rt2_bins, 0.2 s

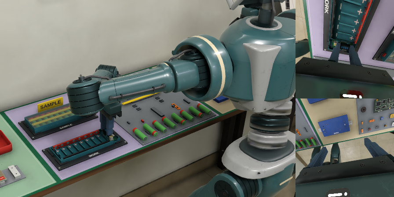R 312 -314 241, 0 0 -100, 0 -100 0, 110. L 341 329 34, 0 0 -100, 100 -1 0, 27. Base. Camera -739 1025 934, 67 -54 -52, -60 -80 5

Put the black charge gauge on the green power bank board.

0 128 128 128 128 128 128 0 128 128 125 128 129 128 170 128 128 128
